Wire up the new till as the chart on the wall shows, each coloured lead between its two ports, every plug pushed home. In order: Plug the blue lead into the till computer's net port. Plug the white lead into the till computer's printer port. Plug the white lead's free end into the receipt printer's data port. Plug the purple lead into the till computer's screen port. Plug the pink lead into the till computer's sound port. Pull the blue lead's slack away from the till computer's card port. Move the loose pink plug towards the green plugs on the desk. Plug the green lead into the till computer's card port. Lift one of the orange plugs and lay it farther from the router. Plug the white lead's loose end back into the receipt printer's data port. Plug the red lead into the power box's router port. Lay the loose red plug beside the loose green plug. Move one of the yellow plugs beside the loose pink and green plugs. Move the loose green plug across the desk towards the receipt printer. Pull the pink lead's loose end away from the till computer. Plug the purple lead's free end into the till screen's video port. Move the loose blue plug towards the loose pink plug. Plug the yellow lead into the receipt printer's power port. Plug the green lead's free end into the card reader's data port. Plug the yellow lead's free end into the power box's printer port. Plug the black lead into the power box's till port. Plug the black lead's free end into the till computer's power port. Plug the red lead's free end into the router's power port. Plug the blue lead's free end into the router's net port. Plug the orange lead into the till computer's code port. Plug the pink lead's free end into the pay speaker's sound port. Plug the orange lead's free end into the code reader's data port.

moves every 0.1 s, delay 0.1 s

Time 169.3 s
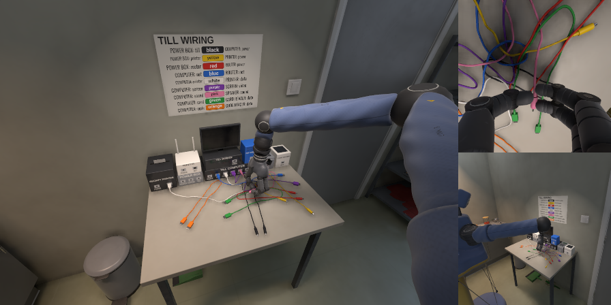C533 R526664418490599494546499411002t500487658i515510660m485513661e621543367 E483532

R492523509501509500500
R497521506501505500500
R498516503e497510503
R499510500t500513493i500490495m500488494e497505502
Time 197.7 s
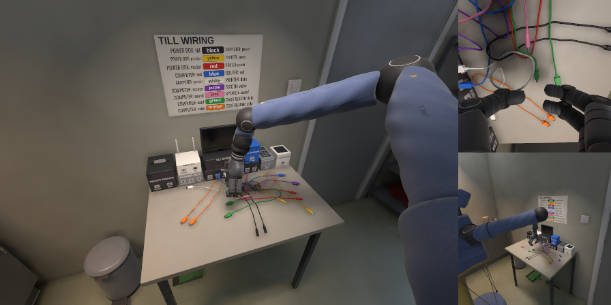C533 R497653408481598496519500402030t500473658i515526660m485525660e604525372 E483532

R475507493503493488500e445488517
R476512493504493488500e444494516
R485522494503495492500e459505513
R495529497e480515509
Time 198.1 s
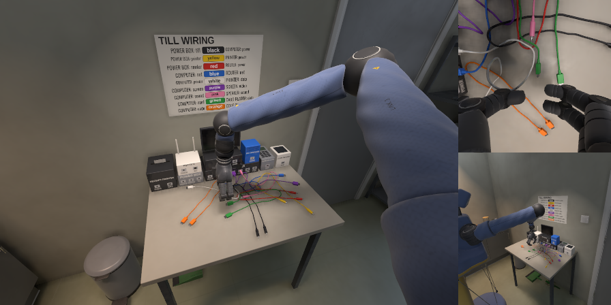C533 R490659406496600499528500404030t500473658i515526660m485525660e585522378 E483532

R502529499
R504525500500500500500
R505517501
R507513501
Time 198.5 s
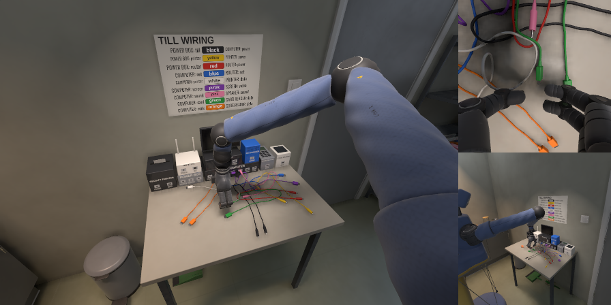C533 R491670406497600499529500404030t500473658i515526660m485525660e582528380 E483532

R510507502e513514500
R513502503e520519499
R515500503e520516498
R513500504
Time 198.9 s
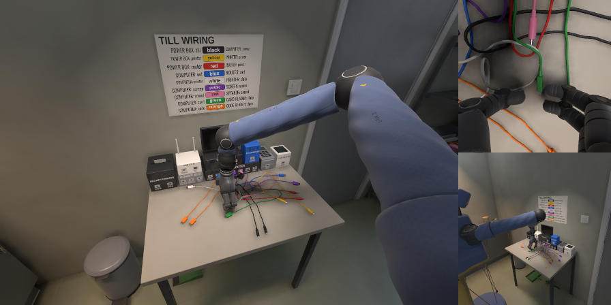C533 R496673408497600499528500404030t500473658i515526660m485525660e589534380 E483532

R508499504
R503499505
R499497505
R498497505
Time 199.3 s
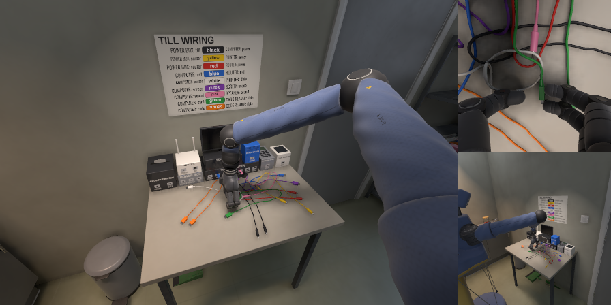C533 R498672411497600499528500404030t500473658i515526660m485525660e591534379 E483532

R498497505
R498498505
R497498505
R497499505
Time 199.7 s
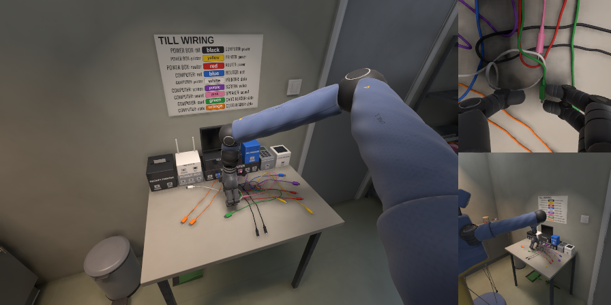C533 R497672413497600499529500404030t500473658i515526660m485525660e589534380 E483532

R498500504
R499500502
R499500500
hold
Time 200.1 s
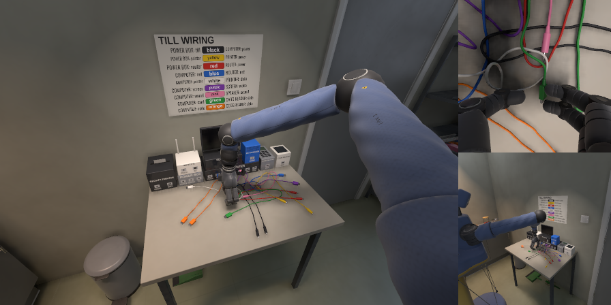C533 R497672415497600499528500404030t500473658i515526660m485525660e588535380 E483532

hold
hold
hold
R501498497t500502500i500499500m500499500
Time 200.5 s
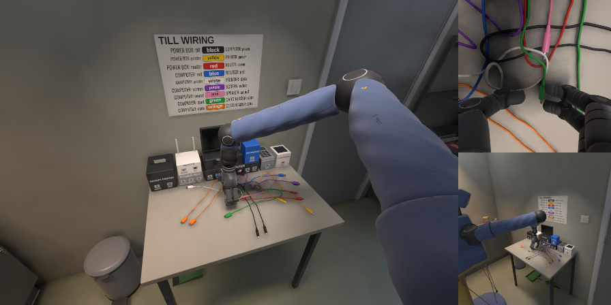C533 R497673415497600499528500404030t500473658i515526660m485525660e588535380 E483532

R502498495500499500500t500504499i500498499m500498499
R503499493t500501500i500499500m500500501
R503501492500499501500t500502500i500499500m500499500
R503501494t500499500i500500501m500500501
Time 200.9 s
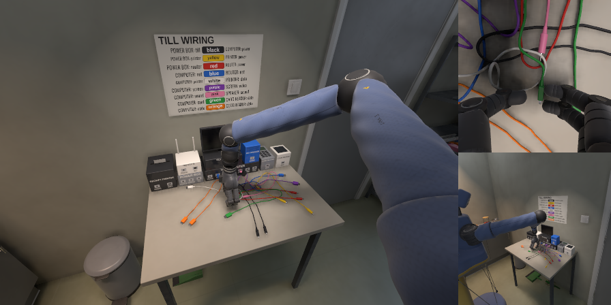C533 R498673412496600499530500404027t500475658i515525660m485525660e591535380 E483532

R502501496t500501500i500499500m500498500
Ri500498500m500498500
Ri500499500
Rt500502500i500497500m500497500
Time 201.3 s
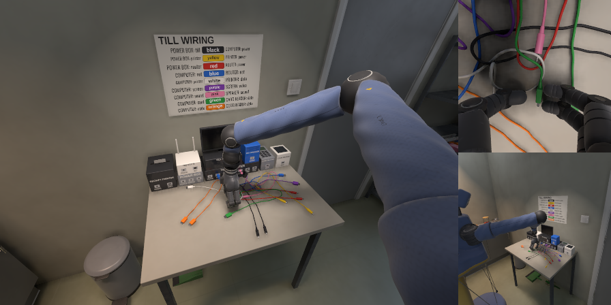C533 R499674412496600499530500405025t500476658i515523660m485523660e591535379 E483532

Rt500504500i500495500m500495500
hold
Rt500504500i500495500m500495500
Ri500495500m500495500
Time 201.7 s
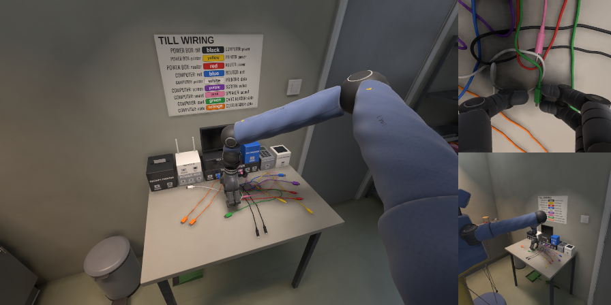C533 R499673412496600499530500405017t500479658i515519660m485518660e591535379 E483532

Rt500503500i500495500m500495500
Rt500503500i500495500m500495500
Rt500504500i500495500m500495500
Rt500504500i500495500m500495500
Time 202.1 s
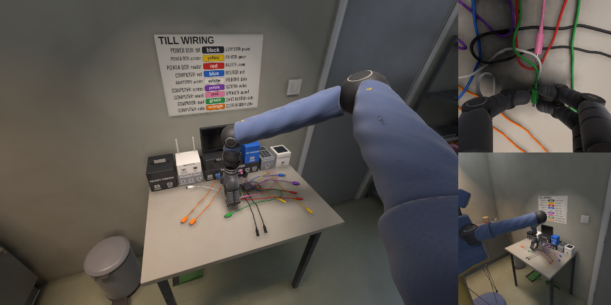C533 R499673412496600499530500405008t500483659i515513660m485513660e591535379 E483532

Rt500499500i500499500m500499500
Rt500502499i500498499m500498499
Rt500504498i500496498m500496498
Rt500506497i500495497m500495497
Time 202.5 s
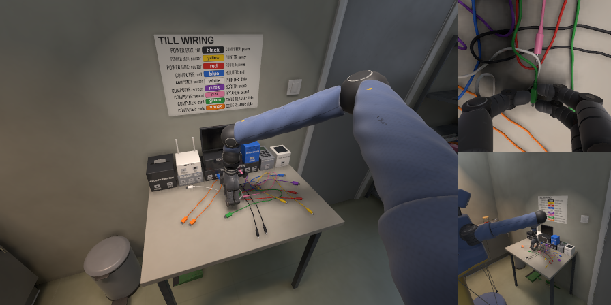C533 R499673412496600499530500405006t500483659i515512660m485512661e591535379 E483532

hold
hold
hold
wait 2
R498496497t500507497i500494497m500494497
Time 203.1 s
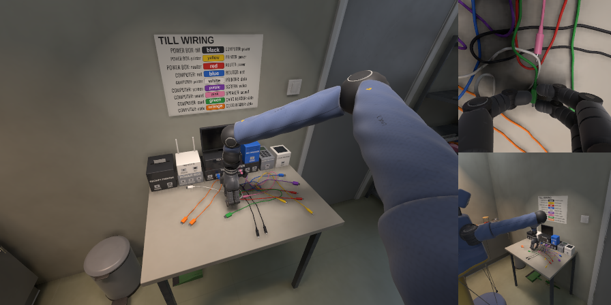C533 R499674412496600499530500405005t500484658i515512660m485511660e591535379 E483532

R495494496m500493497
R491490494
R487487492i500493497e491491501
R486483488e489491501
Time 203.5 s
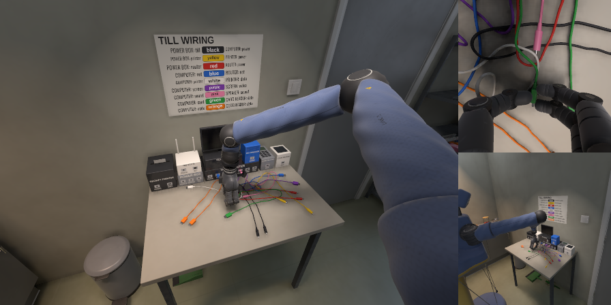C533 R496671410496600499530500405005t500485658i515512660m485511661e589533379 E483532

R487481485500499499500
R491482481499498499500
R495485478497497500500
R501491475495494500500
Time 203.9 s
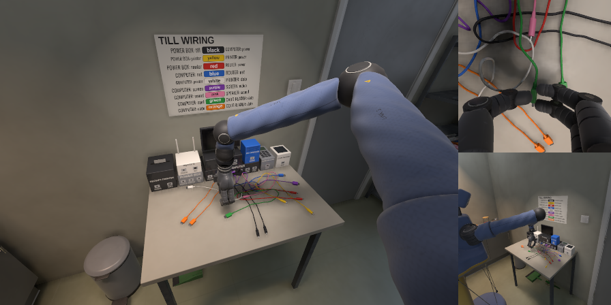C533 R492664404497600498532499405004t500485658i515512661m485511661e588529379 E483532

R504495476494492500500
R504497481495493500500
R503498488496496499500
R501499494498498499500
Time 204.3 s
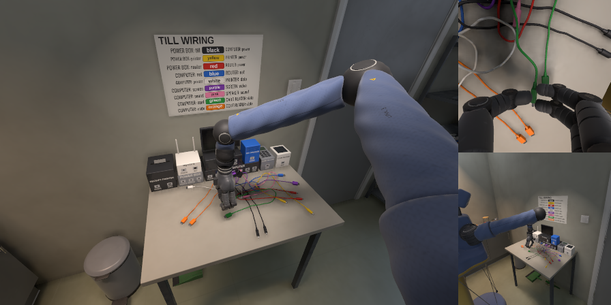C533 R493663395497600491541493409004t500485658i515512661m485511661e590529379 E483532

hold
hold
hold
hold
R502498494504498502500e509499497
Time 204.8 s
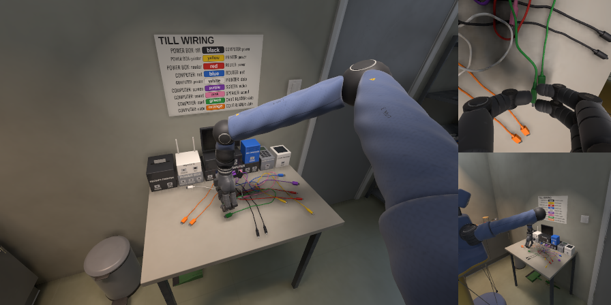C533 R493663394498599490541491409004t500485658i515512661m485511661e589529379 E483532

R505499488510496505500e521499493
R510499479519493509500e542500486
R514500472525491512500
R515500469527490515500
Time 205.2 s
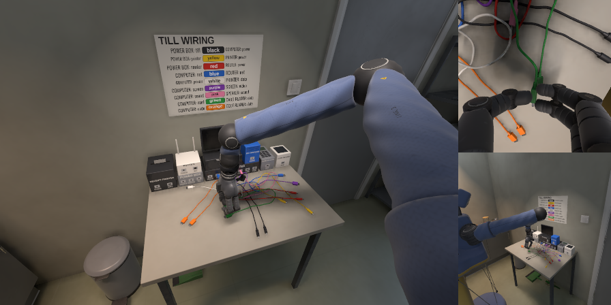C533 R496663389489599508548512413004t500484658i515512661m485511661e604529373 E483532

R513501471527490517500e568530473
R511505476524492517500e567536470
R507507481519494515500e566548467
R505509486515496513500
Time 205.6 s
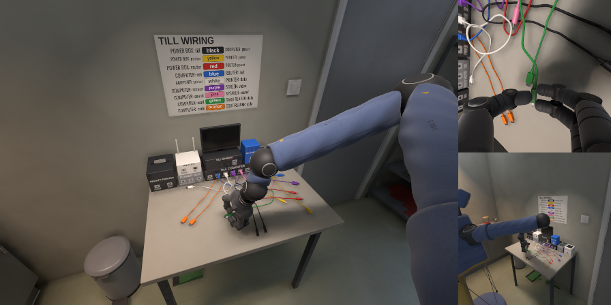C533 R500664380466586539551551431004t500484658i515512661m485511661e628542363 E483532

R504511491512497510500
R504509496508498506500e541545470
R502506498504499503500e528534478
hold
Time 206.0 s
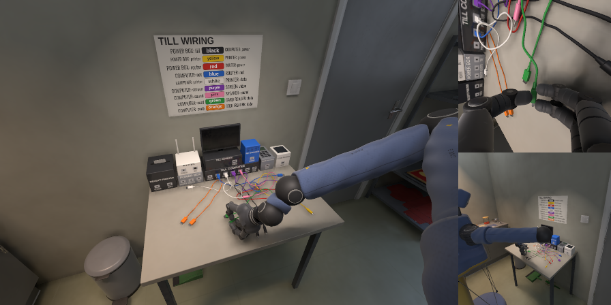C533 R502668377457575549547566441004t500484658i515512661m485511661e642559354 E483532

R499500499
R499500499501500501500
hold
hold
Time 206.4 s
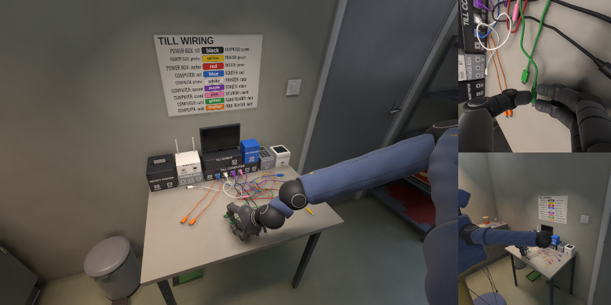C533 R502669377456574550547567442004t500484658i515512661m485511661e644561352 E483532

hold
Rt500504498i500496498m500496498
Rt500501500i500499500m500499500
R499498499t500499500i500501500m500501500
